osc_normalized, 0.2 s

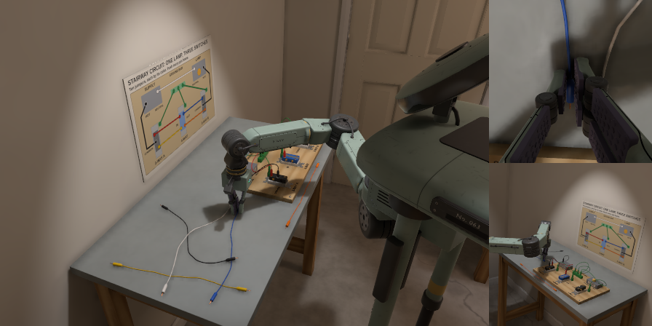R 647 172 17, 0 0 -100, 82 57 0, 7. Base. Camera -180 715 823, 69 -48 -54, -58 -81 -2

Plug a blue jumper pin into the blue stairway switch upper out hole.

[0.001, 0.001, 0.018, 0.000, 0.000, 0.000, 1.00, 0.000, 0.000, 0.000]
